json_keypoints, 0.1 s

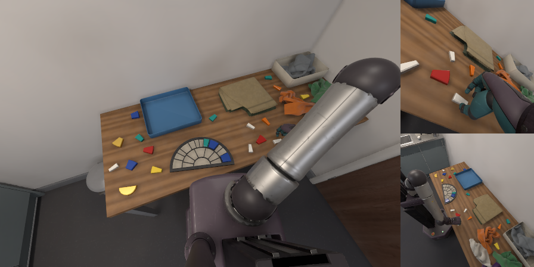R 379 -314 42, 0 0 -100, 98 21 0, 15, tips 15 26 124, 15 67 125, 6 43 74, -10 40 66, -21 39 60. Base. Camera 8 147 804, 49 -4 -87, -7 -100 0
{"arm": {"points": [379.1, -314.6, 162.0, 362.1, -317.7, 42.0, 396.0, -310.5, 42.0], "thumb": [15.0, 25.8, 124.4], "index": [15.0, 67.4, 125.4], "middle": [6.4, 43.4, 74.0], "ring": [-9.7, 40.4, 66.1], "little": [-20.7, 39.0, 59.9]}, "base": [0.0, 0.0, 0.000]}

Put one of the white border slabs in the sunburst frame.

{"arm": {"points": [378.9, -315.1, 151.3, 361.9, -318.1, 31.3, 395.9, -310.9, 31.3], "thumb": [15.0, 25.7, 124.4], "index": [14.5, 67.7, 125.4], "middle": [6.3, 43.5, 73.6], "ring": [-9.8, 40.6, 66.2], "little": [-20.4, 39.0, 59.9]}}
